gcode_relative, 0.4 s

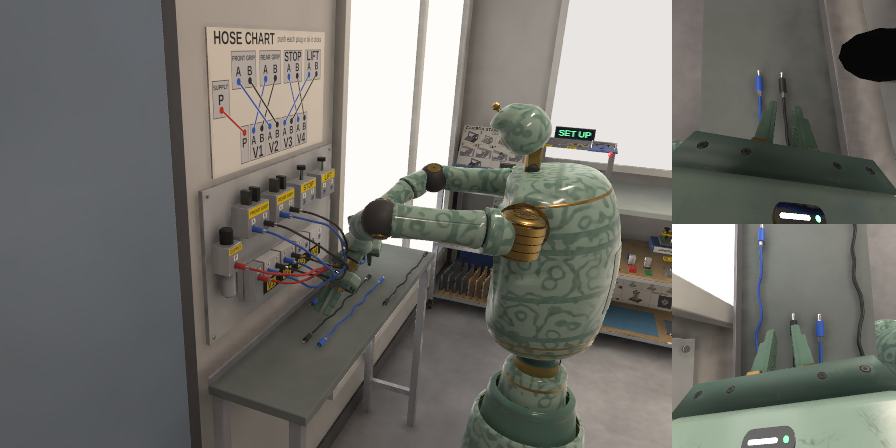R 574 -100 74, 13 -57 -81, -99 -16 -4, 21. L 557 261 68, 20 62 -76, 96 -26 4, 21. Base. Camera -4 1480 773, 38 -87 -32, -91 -41 3

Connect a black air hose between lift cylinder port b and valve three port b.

T1 G91 G1 X-5.5 Y-0.4 Z-21.7 A-3.1 B1.7 C-8.9 S21.1
T2 G91 G1 X10.3 Y34.1 Z-16.0 A-0.6 B0.3 C10.0 S21.2
